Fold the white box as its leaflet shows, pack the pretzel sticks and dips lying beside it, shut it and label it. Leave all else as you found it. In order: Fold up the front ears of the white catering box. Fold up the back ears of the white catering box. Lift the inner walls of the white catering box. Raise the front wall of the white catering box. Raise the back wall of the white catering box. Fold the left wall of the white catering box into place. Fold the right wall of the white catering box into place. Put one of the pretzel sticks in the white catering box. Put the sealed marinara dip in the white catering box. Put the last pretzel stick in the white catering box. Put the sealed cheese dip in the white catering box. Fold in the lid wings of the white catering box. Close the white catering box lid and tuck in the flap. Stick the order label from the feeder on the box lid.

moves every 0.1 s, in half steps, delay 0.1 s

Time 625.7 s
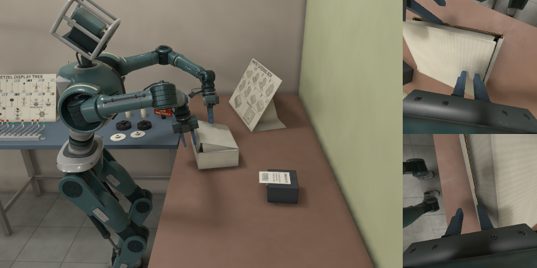C528 R478702597516599503598483514033e464614529 L503694633505594466486534593018e446628702

R525468435491512473500 L494530501
R561476416487518472500 L498540506502500501500
R578478415486520470500 L499536502
R582482417486518470500 L500528500
R584486421488518471500 L500532500
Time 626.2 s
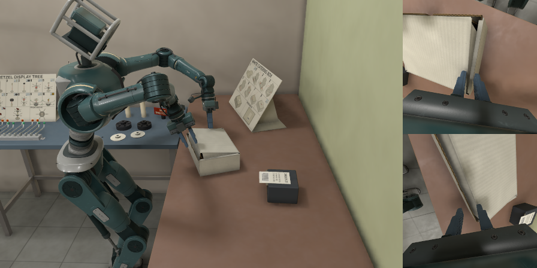C528 R484694581540591492592461506032e459606521 L502701633504594466486535593018e446631702

R586490422489518469500e494514468 L500528500
R587492423488518466500e498536458 L502508501
R587496423491516466500e500550460 L504476500503500499500e500478496
R591498425491516466500 L507444500507500504500
R591498425492516464500 L518442497520502513500
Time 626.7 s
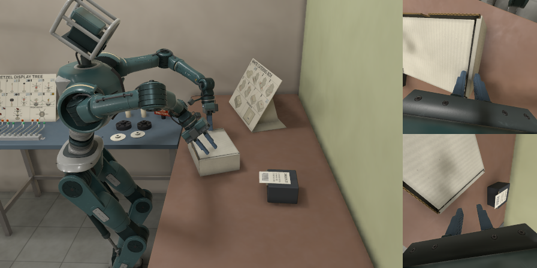C528 R506691560561576475578437498032e457611512 L502703633504594466486534593018e447631701

R588498426492514464500 L530466498534504524500
R588500426494512465500 L537486495541504529500
R589500429494510465500 L535490494539504528500
R590504434496510466500 L521494497527502517500
R584510442497508472500e511534512
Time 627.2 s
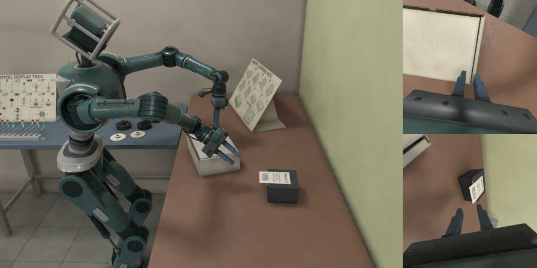C528 R529691541577552462554416494032e458618508 L509693632485599493486505599018e457625679

R554508468498504485500
hold
R502500501
hold
R502504501
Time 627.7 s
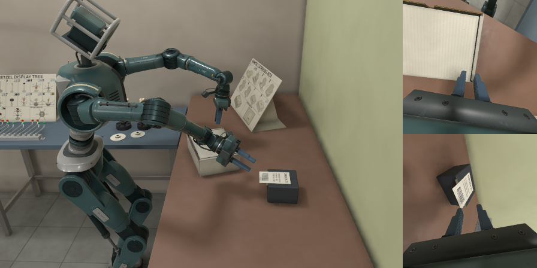C528 R540692532581541458542410494032e459623510 L510693632483598498486500599018e459625675

R508526503
R514548500499500497500
R524554496
R533544497
R542526498
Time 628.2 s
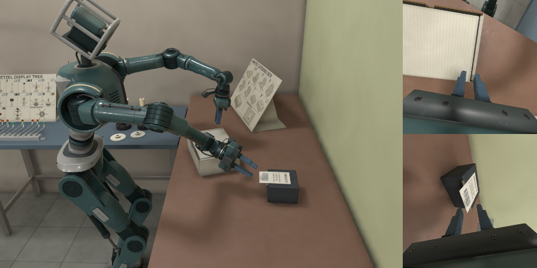C528 R543700532581540458541409495032e461629513 L510693632483598498486500599018e459625675

R544512498
R531502496
hold
hold
hold
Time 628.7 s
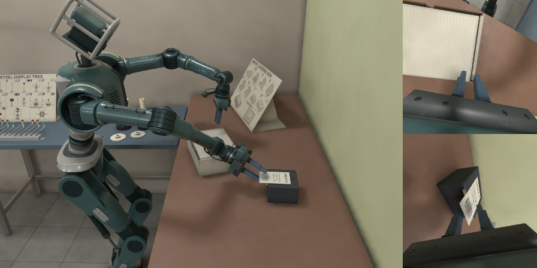C528 R551703531581540458542409495032e463633517 L510693632483598498486500599018e459625675

R500500500500500500468
hold
hold
hold
hold
